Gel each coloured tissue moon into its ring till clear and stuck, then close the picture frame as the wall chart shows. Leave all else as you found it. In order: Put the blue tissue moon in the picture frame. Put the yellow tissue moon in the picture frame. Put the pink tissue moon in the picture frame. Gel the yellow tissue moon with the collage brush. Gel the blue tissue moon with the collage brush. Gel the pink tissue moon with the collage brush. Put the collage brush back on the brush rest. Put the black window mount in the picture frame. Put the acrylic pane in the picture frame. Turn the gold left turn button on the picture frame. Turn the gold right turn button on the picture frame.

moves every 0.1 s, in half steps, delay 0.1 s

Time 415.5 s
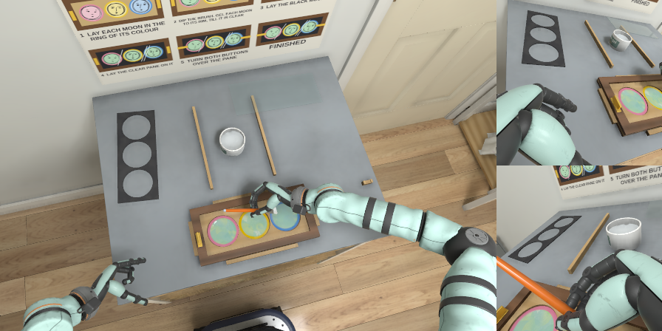C568 R513723309424551459462517591002t511519606i517533595m505533592e616672273 L451713264584554495519461410061t513511603i513411604m505463563e391669177

hold
hold
hold
hold
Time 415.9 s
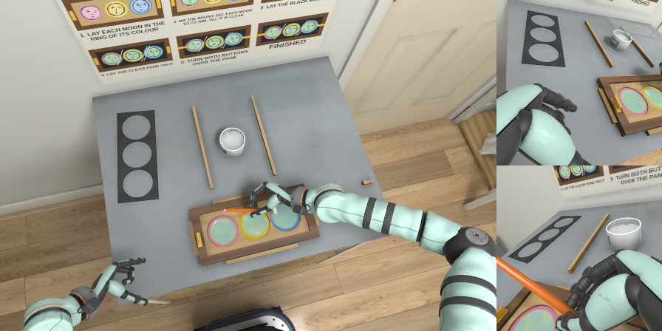C568 R513723309424551459462517591002t511519606i517533595m505533592e616672273 L451713264584554495519461410061t513511603i513411604m505463563e391669177

hold
hold
hold
hold
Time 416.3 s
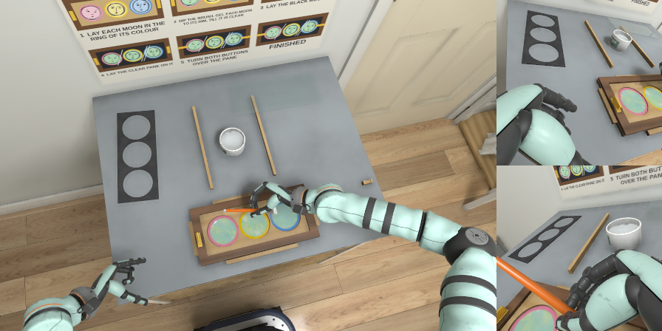C568 R513723309424551459462517591002t511519606i517533595m505533592e616672273 L451713264584554495519461410061t513511603i513411604m505463563e391669177

hold
hold
hold
hold
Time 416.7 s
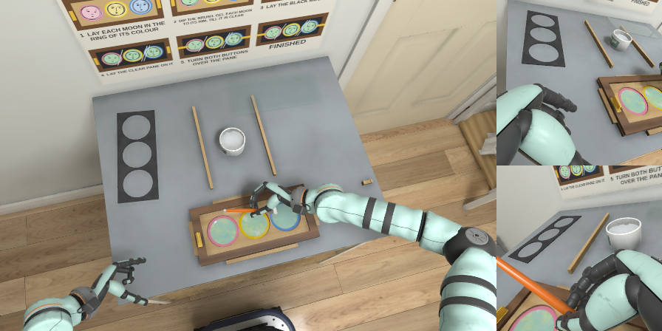C568 R513723309424551459462517591002t511519606i517533595m505533592e616672273 L451713264584554495519461410061t513511603i513411604m505463563e391669177

hold
hold
hold
hold
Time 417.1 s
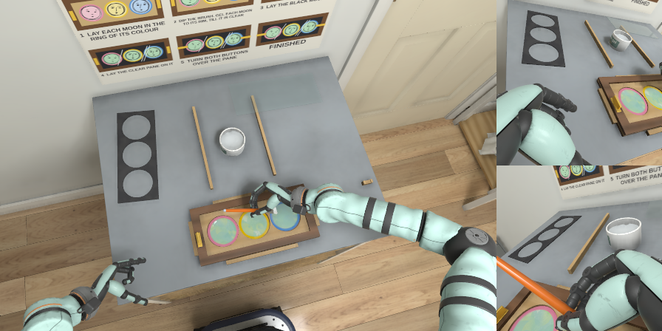C568 R513723309424551459462517591002t511519606i517533595m505533592e616672273 L451713264584554495519461410061t513511603i513411604m505463563e391669177

hold
hold
hold
hold
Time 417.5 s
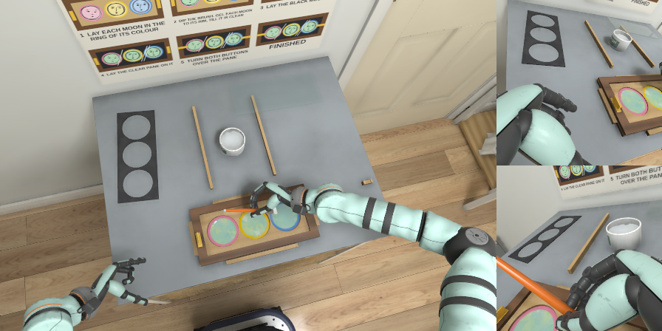C568 R513723309424551459462517591002t511519606i517533595m505533592e616672273 L451713264584554495519461410061t513511603i513411604m505463563e391669177

hold
R509498491499500507500
R518500487498500514500
R515506490500500513500
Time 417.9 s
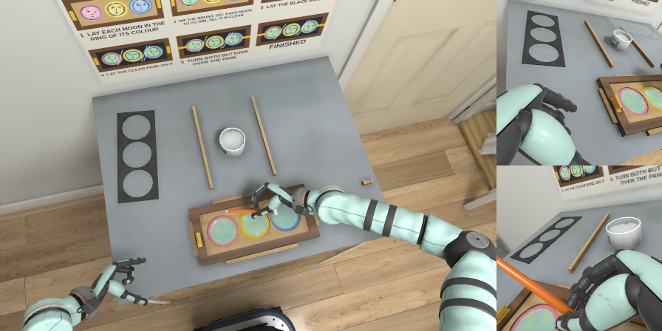C568 R514723307422547459461515591002t511519606i517533595m505533592e618677269 L451714264584554495519461410061t513511603i513411604m505463563e391669177

R509512496499500507500
R503508496
hold
hold
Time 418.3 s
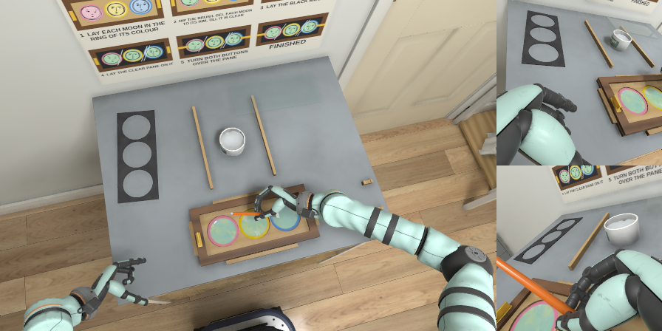C568 R515725307421544459461515591002t511519606i517533595m505533592e618682266 L451713264584554495519461410061t513511603i513411604m505463563e392669177

hold
hold
hold
hold
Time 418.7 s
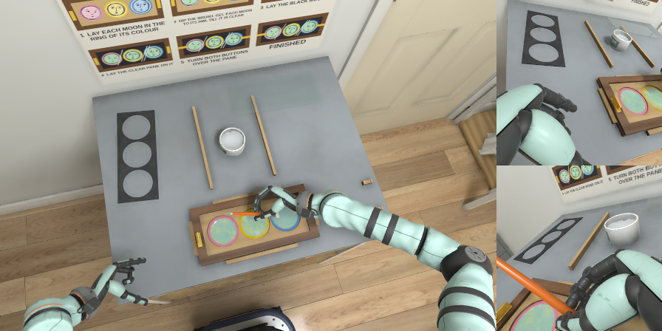C568 R515725307421544459461515591002t511519606i517533595m505533592e618682266 L451713264584554495519461410061t513511603i513411604m505463563e392669177

hold
hold
hold
hold
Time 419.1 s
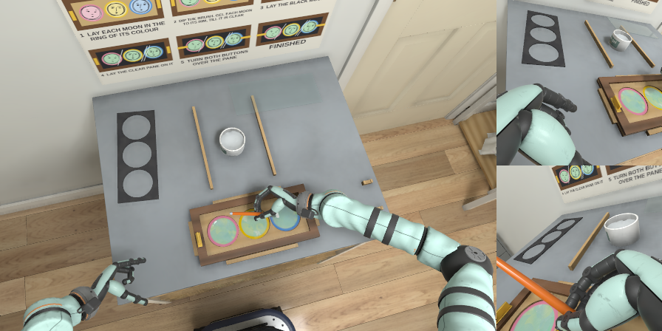C568 R515725307421544459461515591002t511519606i517533595m505533592e618682266 L451713264584554495519461410061t513511603i513411604m505463563e392669177

hold
hold
hold
hold
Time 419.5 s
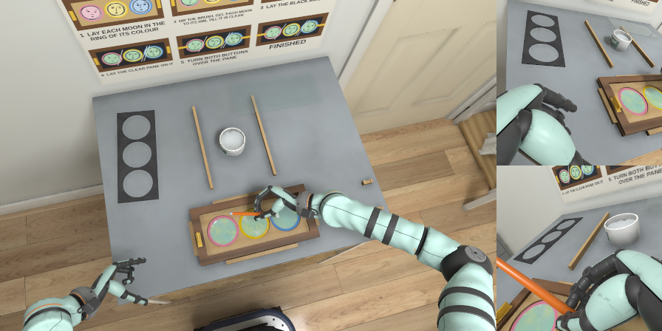C568 R515725307421544459461515591002t511519606i517533595m505533592e618682266 L451713264584554495519461410061t513511603i513411604m505463563e392669177

hold
hold
hold
R491498496
